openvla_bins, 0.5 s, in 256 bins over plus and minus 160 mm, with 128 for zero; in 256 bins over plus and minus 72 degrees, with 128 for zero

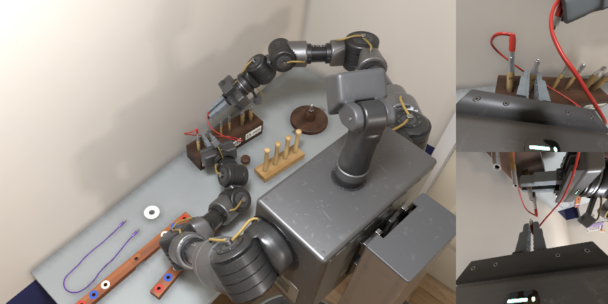R -52 -125 1466, -74 63 23, 43 71 -55, 7. L -70 -49 1540, -41 -58 70, 91 -32 27, 11. Base. Camera 1246, 1 -64 -77

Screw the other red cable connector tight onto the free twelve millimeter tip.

125 146 141 126 129 128 0 128 128 128 128 128 128 19 128 128 128
